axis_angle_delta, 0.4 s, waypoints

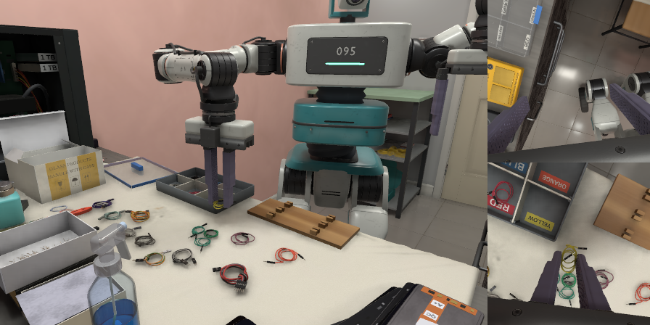R 510 -239 52, 0 0 -100, 19 98 0, 24. L 315 265 182, 0 0 -100, 0 -100 0, 128. Camera 1098 -43 331, -92 -23 -31, -24 97 0

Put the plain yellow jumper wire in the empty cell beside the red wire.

right position: -1.3 -0.7 0.7; rotation: 0.00 0.00 -1.00 3.0; gripper: 2.3
left position: 0.0 0.0 0.0
